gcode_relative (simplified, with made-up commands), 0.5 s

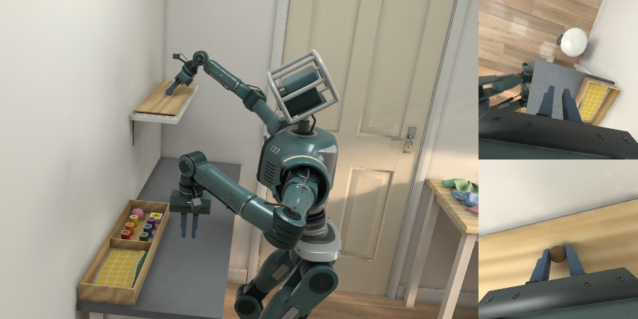R 555 -576 1232, 64 -3 -77, -5 -100 0, 29. L 369 366 1064, 0 1 -100, 100 1 0, 17. Base. Camera 290 1533 1752, -3 -93 -36, -100 0 9

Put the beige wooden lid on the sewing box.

T1 G91 G1 X-3.7 Y0.4 Z14.2 A0.0 B0.0 C0.0 S0.0
